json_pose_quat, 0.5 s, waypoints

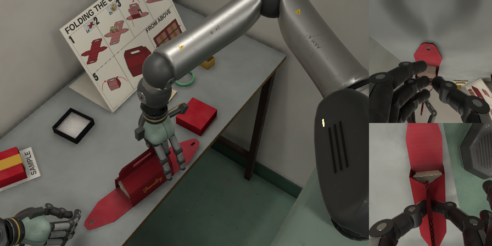R 528 -133 119, 2 4 -100, -97 26 -1, 0, tips 0 -9 142, 23 78 145, 0 6 143, -23 79 145. L 606 124 82, -19 -73 -65, 97 -25 -1, 2, tips 0 11 145, 23 -14 147, 0 -9 147, -23 -6 147. Base. Camera 101 373 1089, 34 -51 -79, -83 -55 0
{"right": {"position": [0.528, -0.133, 0.119], "rotation": [0.020, -0.610, 0.792, 0.010], "gripper": 0.000, "thumb": [0.000, -0.009, 0.142], "index": [0.023, 0.078, 0.145], "middle": [0.000, 0.006, 0.143], "ring": [-0.023, 0.079, 0.145]}, "left": {"position": [0.606, 0.124, 0.082], "rotation": [0.254, 0.717, 0.558, -0.332], "gripper": 0.002, "thumb": [0.000, 0.011, 0.145], "index": [0.023, -0.014, 0.147], "middle": [0.000, -0.009, 0.147], "ring": [-0.023, -0.006, 0.147]}, "base": [0.000, 0.000, 0.000]}

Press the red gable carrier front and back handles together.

{"right": {"position": [0.527, -0.134, 0.195], "rotation": [0.024, -0.610, 0.792, 0.012], "thumb": [0.000, 0.013, 0.128], "middle": [0.000, -0.020, 0.130], "ring": [-0.023, 0.078, 0.145]}, "left": {"position": [0.608, 0.135, 0.078], "rotation": [0.273, 0.707, 0.551, -0.350], "gripper": 0.000, "thumb": [0.000, 0.006, 0.145], "index": [0.023, -0.006, 0.147], "middle": [0.000, -0.005, 0.147], "ring": [-0.023, -0.005, 0.146]}}
